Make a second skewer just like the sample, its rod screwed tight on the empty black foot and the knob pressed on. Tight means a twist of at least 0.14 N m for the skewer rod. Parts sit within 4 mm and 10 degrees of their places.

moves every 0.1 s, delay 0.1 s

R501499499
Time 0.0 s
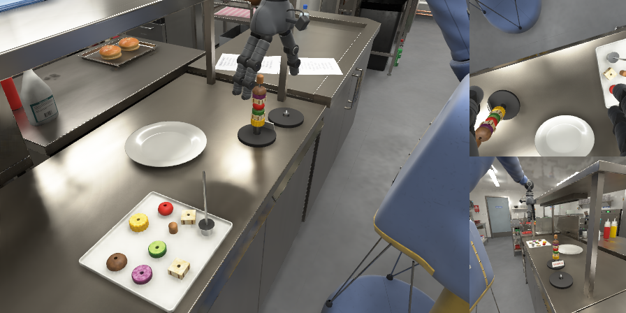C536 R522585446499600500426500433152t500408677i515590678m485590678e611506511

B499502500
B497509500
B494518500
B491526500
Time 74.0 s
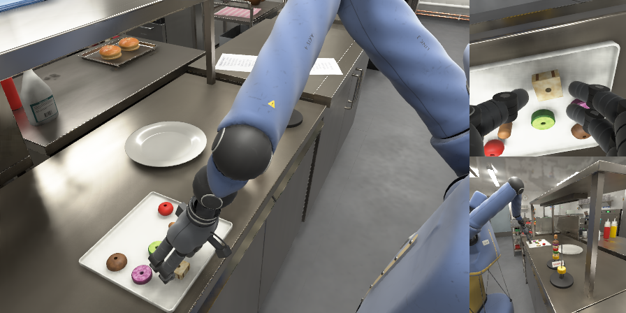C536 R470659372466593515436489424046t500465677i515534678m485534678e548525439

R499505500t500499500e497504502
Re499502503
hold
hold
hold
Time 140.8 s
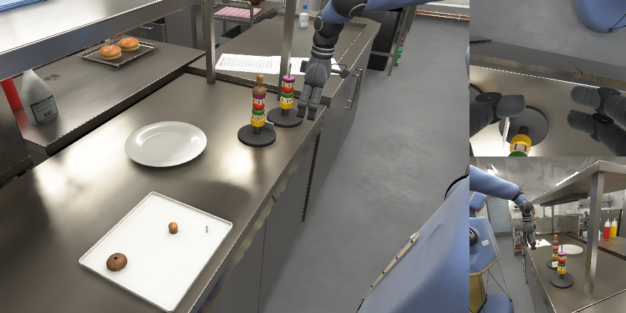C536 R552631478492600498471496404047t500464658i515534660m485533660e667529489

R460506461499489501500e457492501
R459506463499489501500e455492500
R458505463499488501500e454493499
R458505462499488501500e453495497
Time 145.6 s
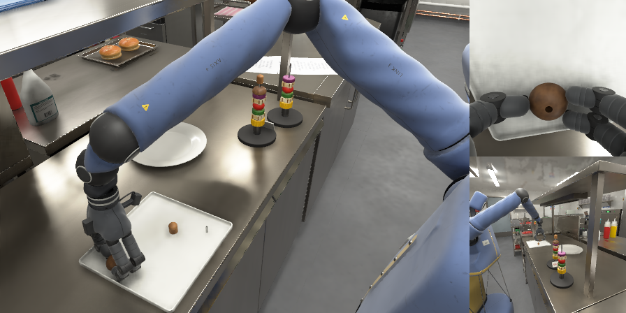C536 R433667377496600491574498433035t500470659i515528660m485527660e532539429

Rt500498500m500495500
Rt500500499i500498499m500500499
Rt500503499i500497499m500500499
Rt500504499m500500499
Rm500499499
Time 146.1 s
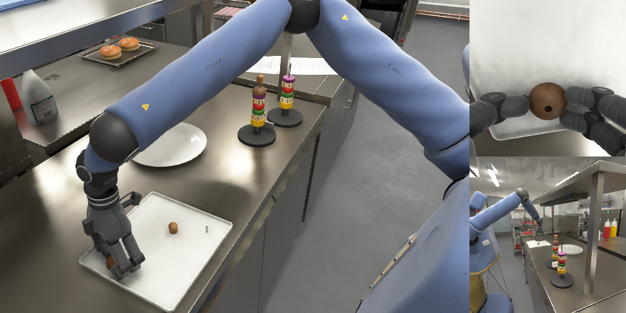C536 R433667377496600491574498433034t500470658i515527660m485525660e532539429

R501497500t500504499i500497499m500497499
R502487500e503493497
R504476502500501500500i500496499e509486498
R512470511500503500500
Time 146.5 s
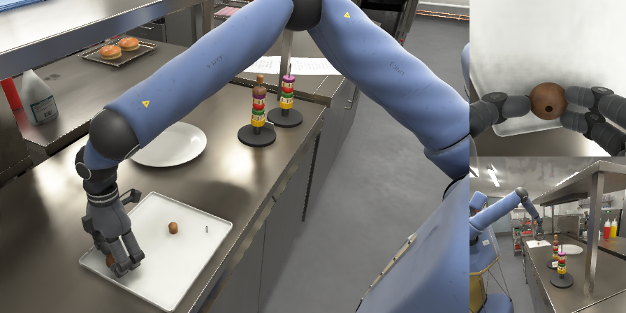C536 R434660378495600492574498432033t500470659i515527660m485525660e534535429

R522470522500506500500
R531475532500508500500
R535481537500509500500m500497499
R536483538499509500500t500504498m500496499e536487537
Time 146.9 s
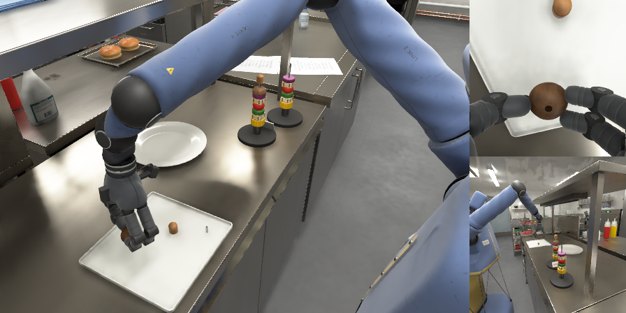C536 R446652389494599492566498425033t500470659i515527660m485525660e547528442

R537483538499509499500t500505498i500496499e537487535
R537483537500509499500e538489533
R536484537500510500500e538491531
R536484537500510500500e540491529
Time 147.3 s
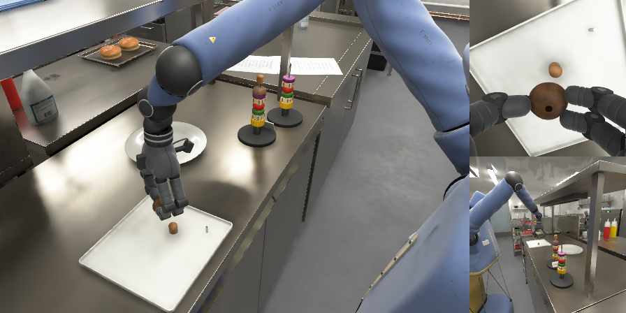C536 R461645406492599492555498416033t500470658i515527660m485525660e566522456

R536484537500509499500
R536484537500509499500
R535484537500510499500
R535484537500510499500e543493520
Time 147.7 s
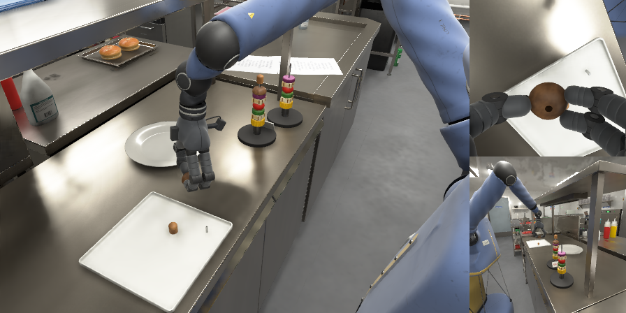C536 R477638422490599493542497409033t500470658i515527660m485525660e585520469

R535484536501509499500
R535483536501509499500
R536484536500509499500
R536484537500510500500e546498515
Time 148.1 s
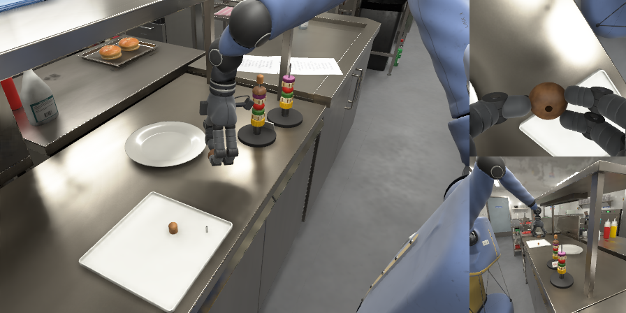C536 R495631440489599494528497404033t500470658i515527660m485525660e605518477

R535484537501510500500e546497511
R535483536501509499500e545499510
R535483536500509499500e544501510
R535483537500510500500e545501508
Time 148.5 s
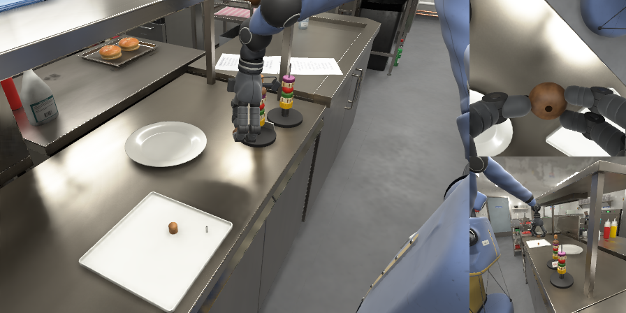C536 R509625454487599495516497401033t500470658i515527660m485525660e627517481

R535483537501510500500e544502506
R535484537501510499500e542503504
R535484537501509499500e540504503
R535483537501509499500e540504502
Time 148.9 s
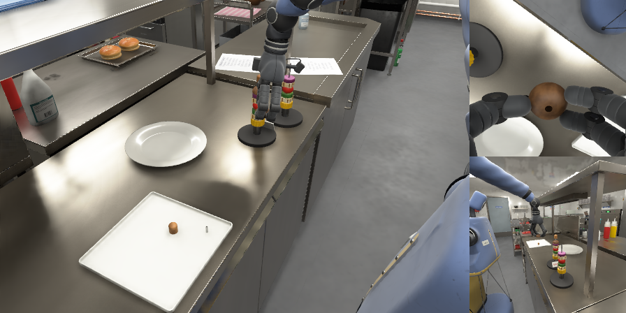C536 R527618473486599497500497400033t500470658i515527660m485525660e647518483

R535483537501510500500e538505501
R533484538501510500500e535505500
R531484539501510499500e531505500
R528485542501510499500e525505500
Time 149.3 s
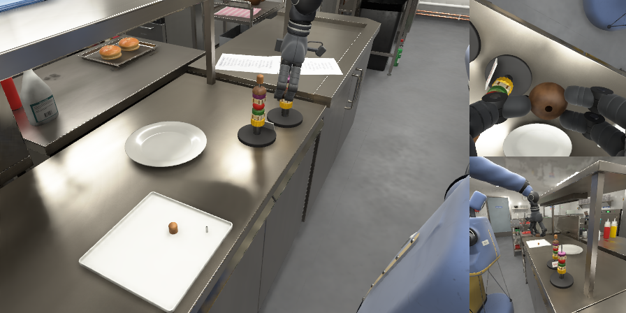C536 R540612487485599499487497401033t500470658i515527660m485525660e663521483

R524486545501510499500e520505500
R520488548501510499500e513504500
R516489550501510499500e507503501
R512490551501510499500e500502502
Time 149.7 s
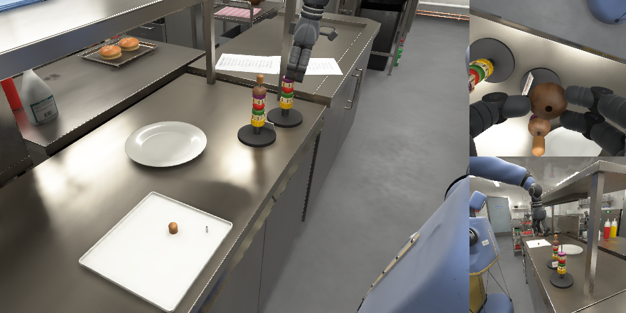C536 R549608508485599500472496404033t500470658i515527660m485525660e670523484

R509492552502510499500e494502503
R507493553502510499500e490502504
R505493553502510499500e486501505
R499493549502509500500e480500506
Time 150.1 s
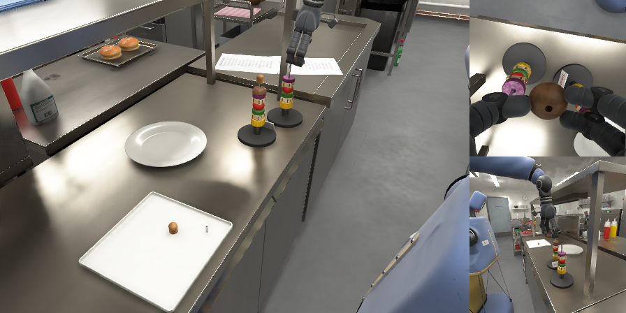C536 R553605534486599503457496410033t500470658i515527660m485525660e667523485

R492495542502507500500e475500506
R486498528
R484499514
R489499504
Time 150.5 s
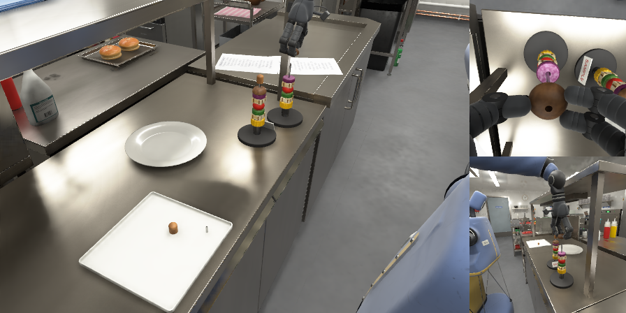C536 R548605545486599504453497412033t500470658i515527660m485525660e658523487

R496498500501501500500
hold
R500499499501500500500
hold
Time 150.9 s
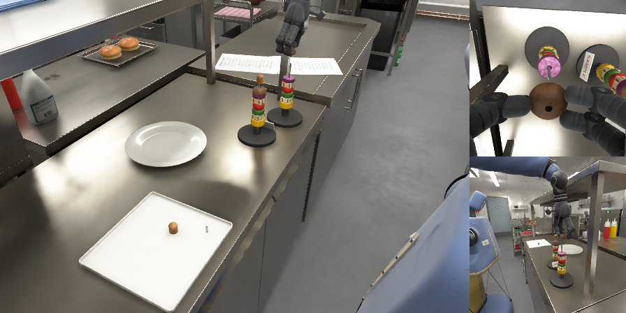C536 R548605545486599505453498412033t500470658i515527660m485525660e657523487

R500499498
R503503495498500498500
R506509493496500496500t500504499i500495498m500495498
R505515494
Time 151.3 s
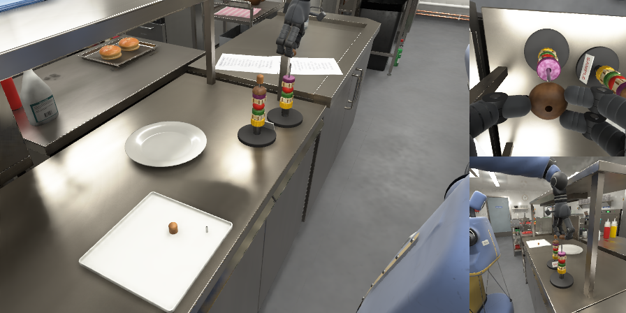C536 R549607544489599502453496412033t500470659i515527660m485524660e655523487

R502518497499500498500
R501517498
R500516498e501508507
R500520498e503511508
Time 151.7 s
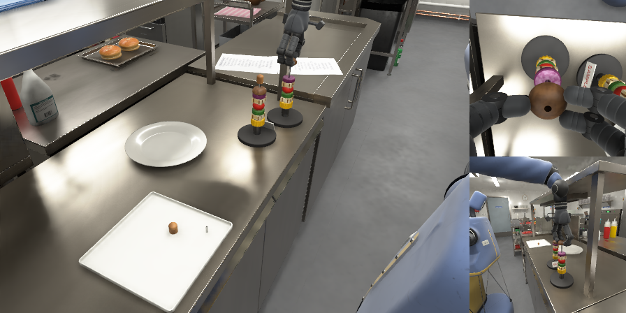C536 R550616543491600501452496412033t500470659i515526660m485524660e656526490

R500525498e503514511
R500523499e503514510
R500516499500500501500e503510508
R500507498
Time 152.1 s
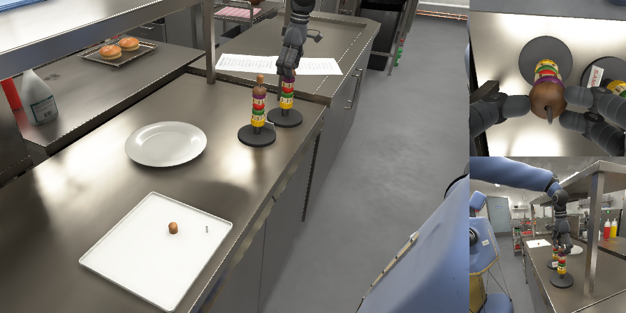C536 R550625543491600501453496412033t500470659i515526660m485524660e657531493

hold
hold
hold
R500499499
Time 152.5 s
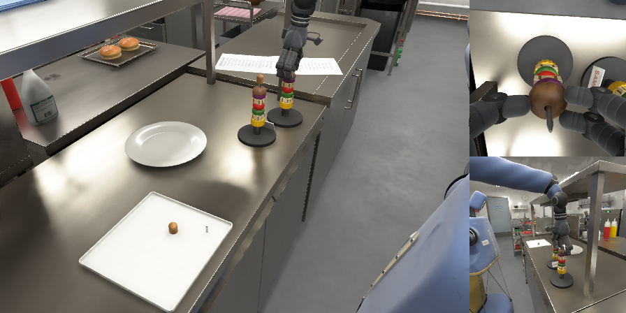C536 R550625543490599501453496412033t500470659i515526660m485524660e658531493

R500499498
hold
hold
hold
Rt500502502i500499502m500499501
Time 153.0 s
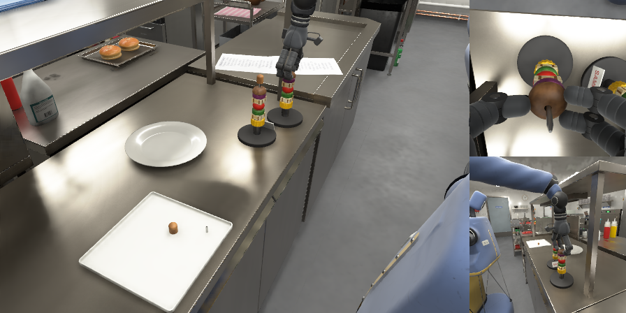C536 R550625543490599501453496412033t500470659i515526660m485524660e658531493

Rt500490511i500513512m500513512
Rt500465521i500538520m500539521
R499500498t500450517i500550516m500553517
Rt500451506i500545507m500547507
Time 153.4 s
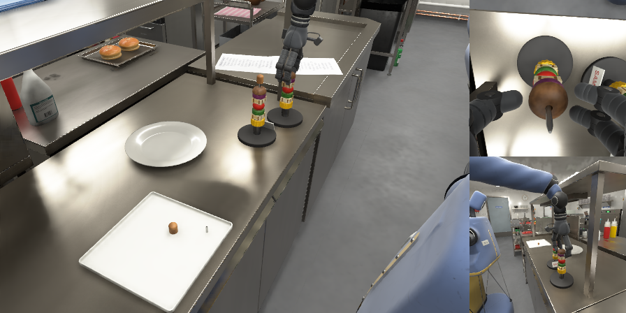C536 R550626543490600501453496412116t500430680i515568681m485567681e658531493

Ri500525499m500527499
Ri500511498m500512498
Rt500495498i500508498m500508498
hold
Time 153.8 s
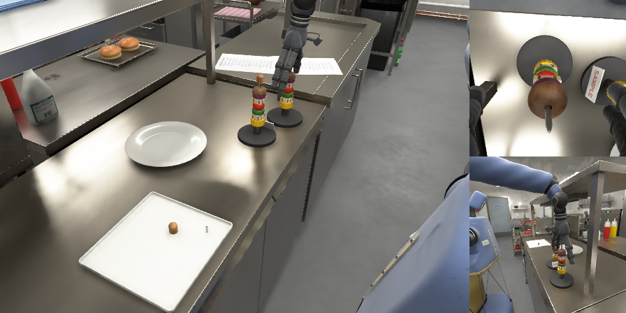C536 R550625543490599501453496412152t500409677i515589679m485588679e658531493

R506497496t500507499i500493499m500494499
R516494491t500512500i500488500m500489500
R523492480t500512500i500489500m500489500
R525490468t500510499i500490499m500490499
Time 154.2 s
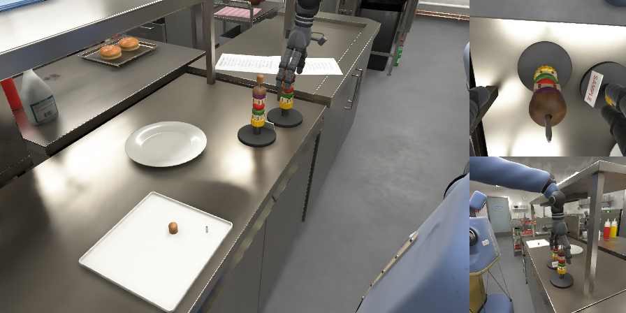C536 R556624539490599501452496412136t500420677i515578679m485578679e665531492

R513494459501500501500t500507499i500489499m500490499e527502494
R492500453501500502500t500506500i500489500m500490500e512501497
R477505450501500502500t500506500i500488500m500488500e498501501
R472507450500500502500t500507500i500487500m500488500e492501503
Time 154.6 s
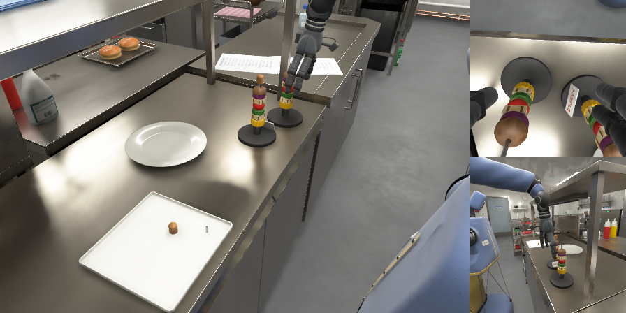C536 R554624520487599504452497412115t500428677i515565678m485566678e671531490

R472507451500501503500t500508500i500488500m500489500e489500503
R472506451500501503500t500508500i500488500m500488500e486499503
R471505450500501503500t500509500i500488500m500488500e481498503
R471506452501501502500t500509500i500488500m500488500e477497502
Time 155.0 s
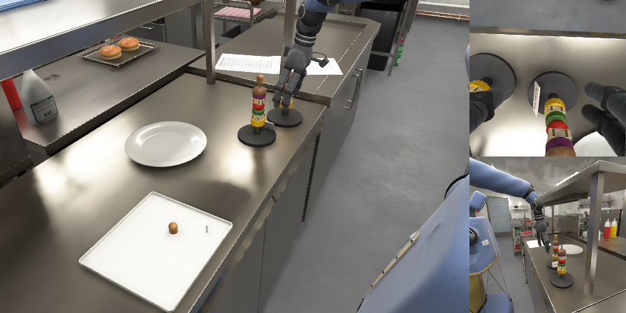C536 R540628498484599506451497413087t500439677i515548678m485549678e664529490

R470506452t500509500i500488500m500488500e473495501
R468506453500501502500t500509500i500495500m500495500e470494499
R468506453500501502500t500510500i500495500m500495500e466493498
R468506453500501502500t500512500i500497500m500496500e463493497
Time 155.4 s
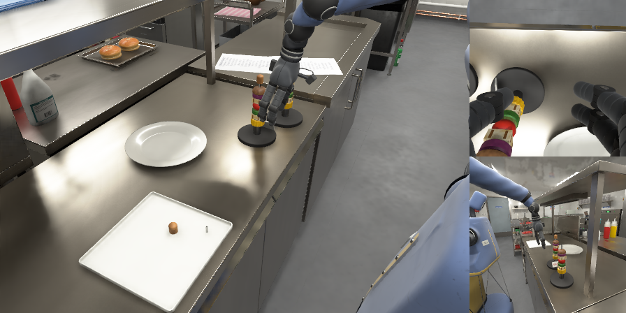C536 R528630481483598508450498414069t500449677i515541678m485542678e650524489

R467506453500501501500t500512500e460493496
R467507453500501501500t500503500i500496500m500496500e458494494
R468506453500502501500t500502500i500499500m500499500e457494492
R468506454500502502500t500503499i500497499m500497499e457494490
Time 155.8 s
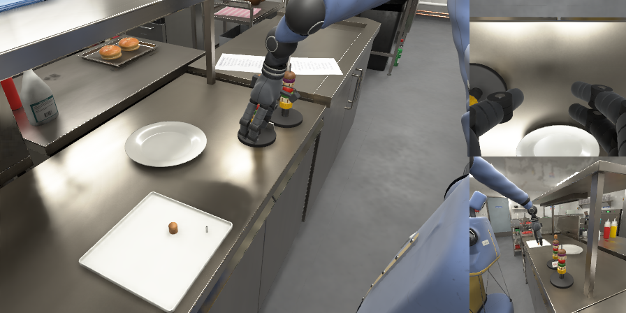C536 R512634459482598509447498415057t500458677i515537678m485537678e630520485

R468506454501501502500t500509499i500495499m500494499e455495488
R468506454501501501500t500501500i500499500m500499500e454496486
R468506454500501501500t500500501i500502501m500502501e454497483
R468506454500501501500e454498482
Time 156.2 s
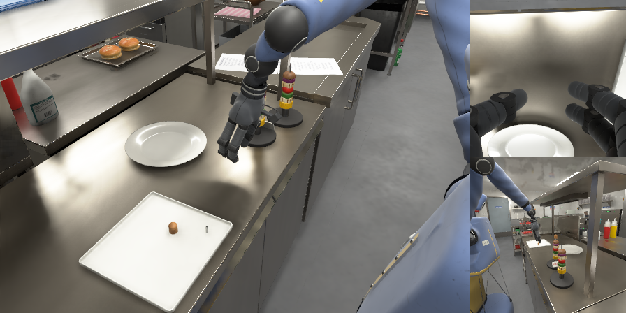C536 R498637440481598511445499416052t500461677i515536678m485536678e609517477

R469506453501501501500m500502500e453499480
R468507454501502501500e453500477
R468507454e455501475
R469506454501501502500e456501474
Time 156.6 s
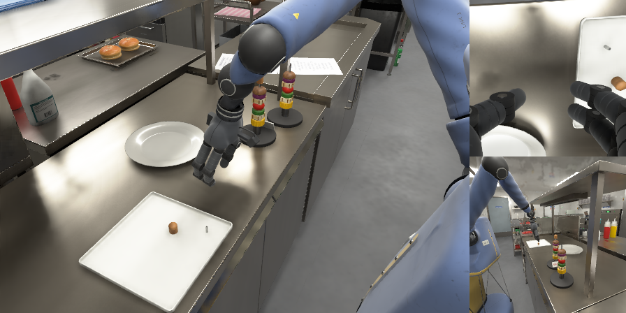C536 R486640423481597513443500418053t500461677i515537678m485537678e588515466

R469506454501501502500e457502472
R469506454501502501500e457504470
R470511458e459508472
R472517466500501501500e462511477
